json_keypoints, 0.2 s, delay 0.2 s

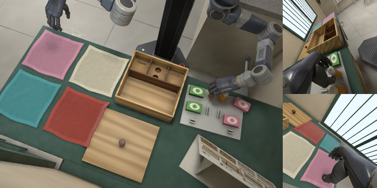R 439 -431 243, 0 0 -100, 100 0 0, 62, tips 15 8 125, 21 85 125, 4 86 125, -12 86 122, -28 89 109. L 368 371 98, -1 -1 -100, -40 92 0, 35, tips 15 -22 124, 21 -72 125, 4 -72 126, -13 -73 121, -27 -74 109. Base. Camera 949 132 1130, -35 -9 -93, -40 91 7
{"right": {"points": [439.6, -430.6, 363.0, 398.1, -431.0, 243.1, 480.4, -431.0, 242.9], "thumb": [15.1, 8.2, 124.6], "index": [20.6, 85.1, 125.2], "middle": [4.2, 85.8, 125.3], "ring": [-12.2, 86.3, 121.6], "little": [-27.7, 89.1, 109.3]}, "left": {"points": [369.0, 372.2, 217.8, 357.3, 396.5, 97.7, 379.4, 346.3, 97.9], "thumb": [14.6, -22.0, 124.1], "index": [20.8, -71.6, 125.4], "middle": [4.1, -72.1, 125.5], "ring": [-12.8, -72.8, 121.3], "little": [-27.1, -74.4, 108.7]}, "base": [0.0, 0.0, 0.000]}

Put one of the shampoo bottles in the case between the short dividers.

{"right": {"points": [439.1, -430.8, 362.8, 397.6, -431.2, 242.9, 480.3, -431.2, 242.7], "thumb": [15.2, 7.9, 124.6], "index": [20.7, 84.9, 125.9], "middle": [4.2, 86.0, 125.3], "ring": [-12.2, 86.1, 121.6], "little": [-27.9, 90.3, 109.2]}, "left": {"points": [369.0, 372.6, 207.1, 357.5, 397.1, 87.0, 379.4, 347.0, 87.1], "thumb": [14.7, -21.8, 124.1], "index": [20.8, -71.1, 125.4], "middle": [4.1, -71.6, 125.5], "ring": [-12.7, -72.8, 121.3], "little": [-27.1, -74.6, 108.7]}, "base": [-0.1, 0.0, 0.000]}
